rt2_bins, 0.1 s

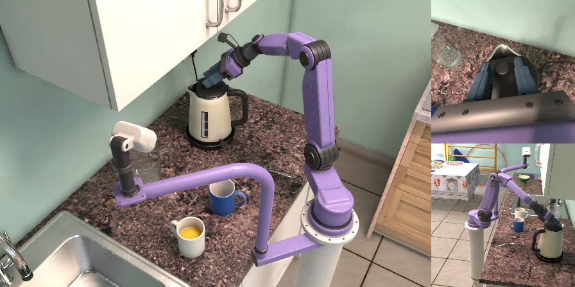R 537 188 1159, 29 72 -63, 93 -38 0, 39. Camera -636 565 2039, 68 -23 -69, -33 -94 -1

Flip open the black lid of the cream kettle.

0 129 130 126 128 128 128 150
